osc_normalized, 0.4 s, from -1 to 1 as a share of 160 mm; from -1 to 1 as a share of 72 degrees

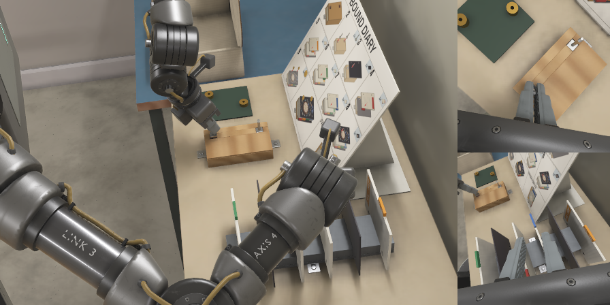R 577 -218 207, 25 67 -70, 94 -35 0, 25. L 473 148 58, 36 15 -92, 37 -93 0, 4. Base. Camera 279 -1019 1100, 14 71 -69, 96 -27 -9

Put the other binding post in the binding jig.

[0.000, 0.000, 0.000, 0.000, 0.000, 0.000, 0.55, -0.004, 0.000, -0.042, 0.000, 0.000, 0.000, 1.00, 0.000, 0.000, 0.000]
